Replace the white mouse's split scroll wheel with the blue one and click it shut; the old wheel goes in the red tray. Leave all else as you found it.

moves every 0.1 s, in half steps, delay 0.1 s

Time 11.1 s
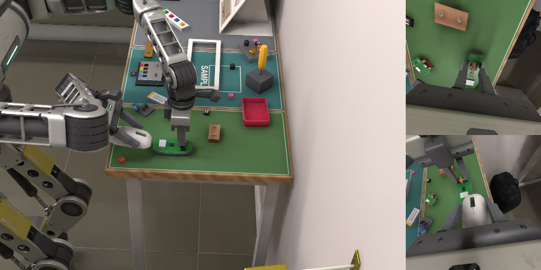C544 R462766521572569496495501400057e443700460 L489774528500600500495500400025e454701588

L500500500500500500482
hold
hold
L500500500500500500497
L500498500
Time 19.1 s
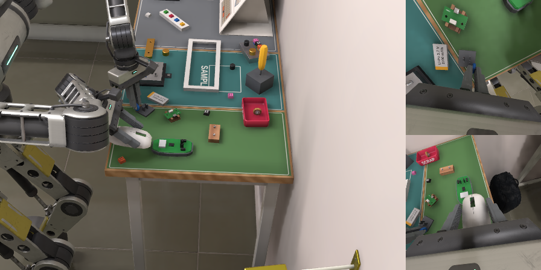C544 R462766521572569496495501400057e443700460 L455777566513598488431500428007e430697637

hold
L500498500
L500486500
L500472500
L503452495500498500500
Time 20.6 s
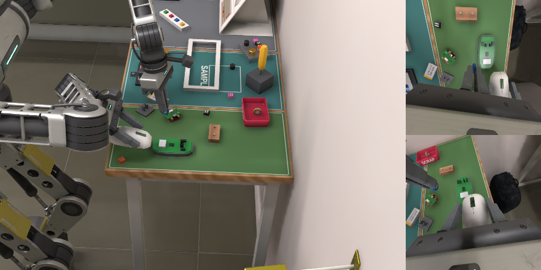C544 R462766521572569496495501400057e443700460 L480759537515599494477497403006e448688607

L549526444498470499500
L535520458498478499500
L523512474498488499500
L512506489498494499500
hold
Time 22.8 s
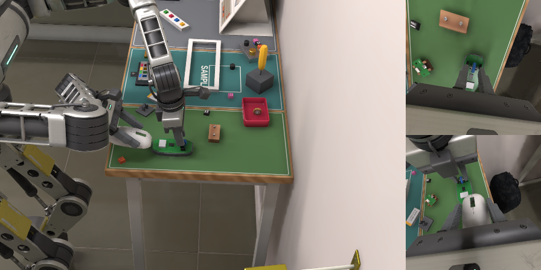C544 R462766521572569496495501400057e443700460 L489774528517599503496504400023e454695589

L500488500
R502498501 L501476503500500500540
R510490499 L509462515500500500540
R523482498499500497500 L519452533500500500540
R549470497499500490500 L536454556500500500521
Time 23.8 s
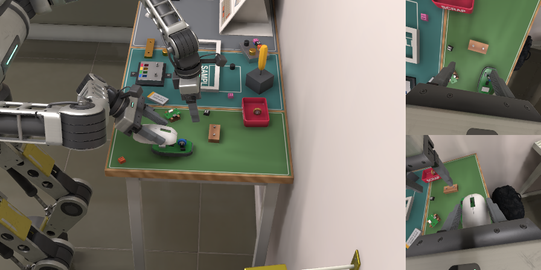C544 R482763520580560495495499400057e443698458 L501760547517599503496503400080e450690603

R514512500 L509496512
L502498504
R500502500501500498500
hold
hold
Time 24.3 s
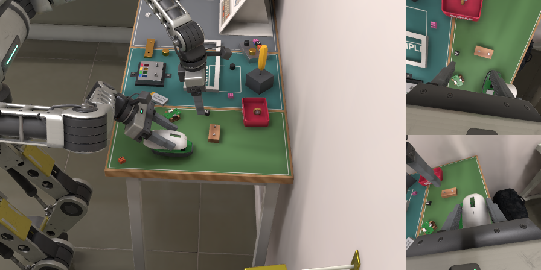C544 R484765520581558496495500400057e443700458 L502759549517598503496503400080e450690604

hold
hold
hold
hold
R502500501
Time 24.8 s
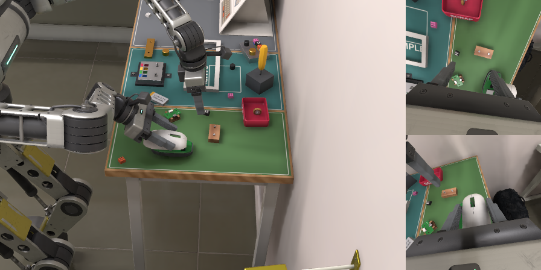C544 R484765520581558496495500400057e443700458 L502759549517598503496504400080e450690604

R505502510
R511506521
R515514533
R517522537498500499500
R512534526
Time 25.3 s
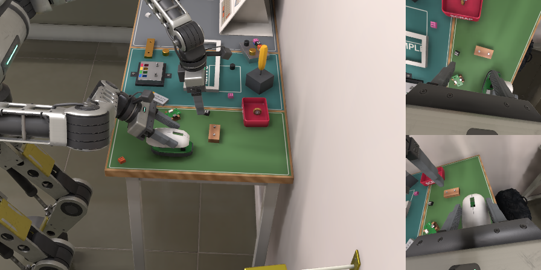C544 R487767525581558496495500400057e444702465 L502759549517598503496504400080e450690604

R505540510
R502536501
R500528500
R500526500501500503500
R500528500501500506500
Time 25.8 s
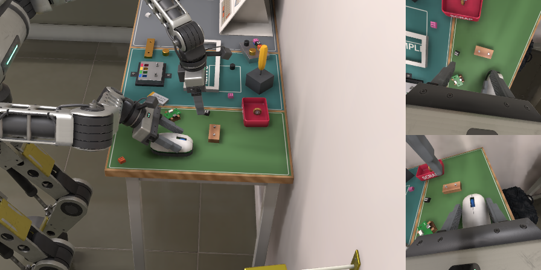C544 R488776527581558496495499400057e444708468 L502759549517598503496504400080e450690604

R498528499500500507500
R497536498499500509500
R496536500
R494532499
R497508498501500503500
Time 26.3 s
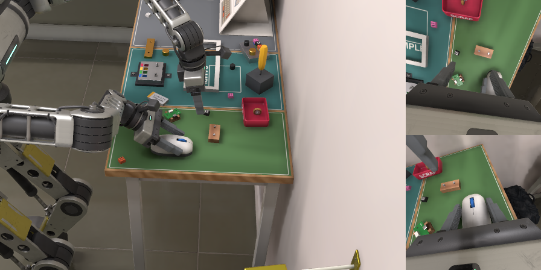C544 R488780528580560496495499400059e444710468 L502759549517598503496504400080e450690604

R497486498499500497500
R501472498
R502468501500500496500
R500480500
R500490500
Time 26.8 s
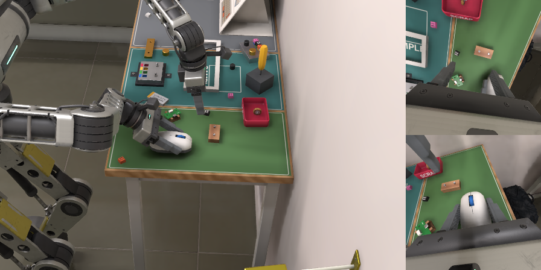C544 R488775528581558496495500400058e444707467 L502759549517598503496504400080e450690604

hold
hold
hold
R500508500499500502500
R500516500500500504500
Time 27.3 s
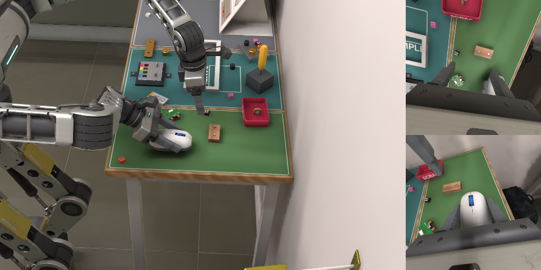C544 R488775527581558496495499400058e444707467 L502759549517598503496504400080e450690604

R500520500501500506500
R500518500501500506500
R500516500
R500512500
R500508500
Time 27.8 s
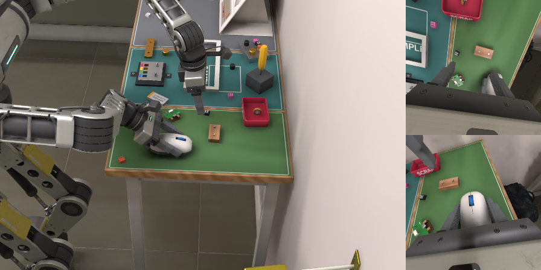C544 R488779527579561496495500400058e444709467 L502759549517598503496504400080e450690604

R500502500500500500518
hold
hold
hold
hold
R496494500
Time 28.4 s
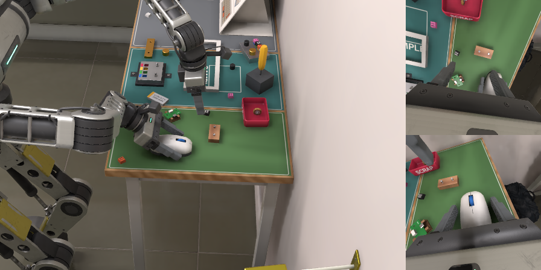C544 R488780527579561496495500400076e444710468 L502759549517598503496504400080e450690604

R488482500
R478466501
R470452503500500500524
R460440503
R453436504
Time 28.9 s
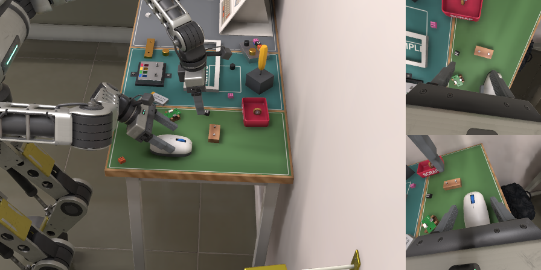C544 R482770528579561496495500400076e444703466 L502759549517598503496504400080e450690604

R454440502
R458448502
R471464501
R483478501
R493490500
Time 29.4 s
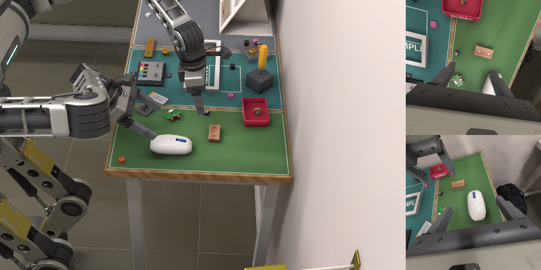C544 R472758528579561496495500400100e443696466 L502759549517598503496504400080e450690604

hold
hold
hold
R500500500
hold
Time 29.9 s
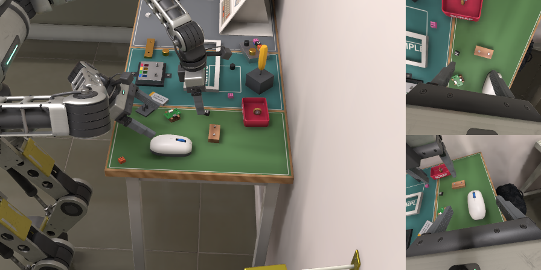C544 R472758528579561496495500400100e443696466 L502759549517598503496504400080e450690604

hold
hold
hold
hold
hold
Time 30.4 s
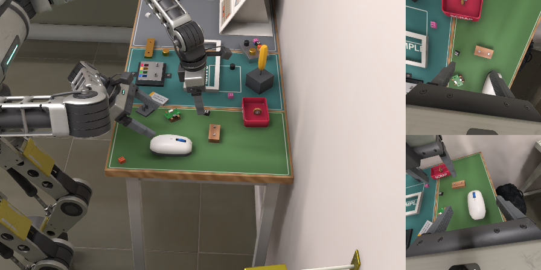C544 R472758528579561496495500400100e443696466 L502759549517598503496504400080e450690604

done
